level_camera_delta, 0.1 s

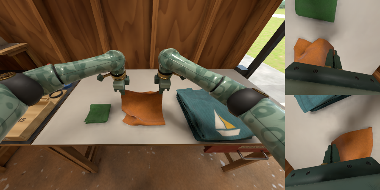R 104 377 435, -1 98 18, 0 18 -98, 3. L -110 381 432, 0 98 17, 0 -17 98, 2. Base. Head 0 43. Camera 1307, 0 68 73, 100 0 0

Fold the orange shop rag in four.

R500517518501500500497 L500517517501500500499 B500500500
